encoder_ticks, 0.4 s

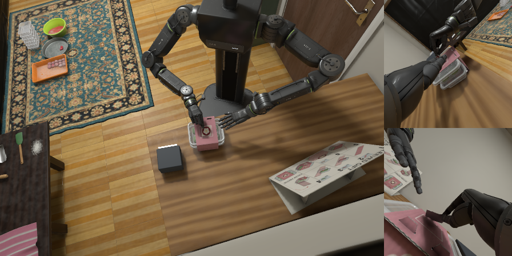R joints 34 40 -67 112 132 26 -86, 520 -4 930, 65 49 -59, 46 36 81, 0, tips 13 33 104, 14 41 105, 5 38 53, -9 36 47, -18 35 43. L joints 93 64 -116 122 80 -25 -3, 441 143 909, 7 -12 -99, -48 87 -14, 23, tips 47 -87 62, 22 -121 81, 4 -126 89, -14 -119 86, -33 -103 71. Torso joints 723. Base. Camera 1008 211 2049, -38 -21 -90, -31 95 -9
2432,2503,1286,3326,3548,2348,1065,0,13,33,104,14,41,105,5,38,53,-9,36,47,-18,35,43,3103,2771,734,3431,2959,1764,2018,23,47,-87,62,22,-121,81,4,-126,89,-14,-119,86,-33,-103,71,723,0,0,2048

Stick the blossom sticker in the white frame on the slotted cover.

2389,2503,1310,3311,3483,2324,1105,0,16,50,97,18,25,98,5,38,53,-9,35,48,-18,34,43,3102,2771,734,3431,2960,1764,2018,24,47,-87,62,23,-120,81,4,-129,85,-14,-121,82,-33,-103,71,723,0,0,2048
